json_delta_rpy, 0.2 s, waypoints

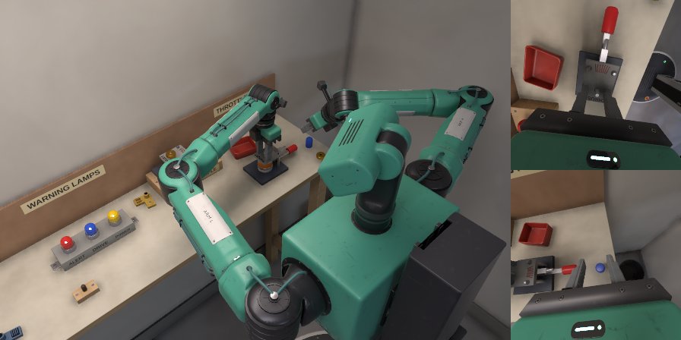R 553 -364 91, 64 0 -77, 0 -100 0, 41. L 566 -170 80, 0 0 -100, -100 3 0, 30. Base. Camera -247 549 1041, 55 -46 -69, -66 -75 -2

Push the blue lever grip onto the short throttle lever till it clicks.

{"right": {"position": {"x": 0.1, "y": -0.6, "z": -3.3}}, "base": {"forward": -0.1, "left": -0.2, "turn_left": 0.0}}
